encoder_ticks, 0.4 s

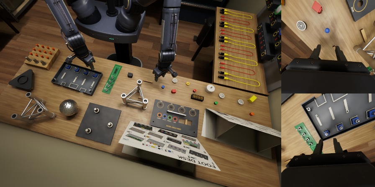R joints -31 52 -5 101 -22 39 68, 426 -1 124, 0 0 -100, -38 -92 0, 35. L joints 35 33 -6 106 -24 30 29, 359 454 85, 0 0 -100, 77 -64 0, 50. Torso joints 579. Base. Camera 839 422 858, -39 -7 -92, -25 97 3
1695,2644,1987,3193,1802,2488,2826,35,2448,2426,1975,3254,1777,2389,2382,50,579,0,0,2048

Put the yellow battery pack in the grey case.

1540,2711,1936,3039,1938,2592,3143,35,2619,2472,2032,3046,1842,2508,2174,50,579,0,0,2048
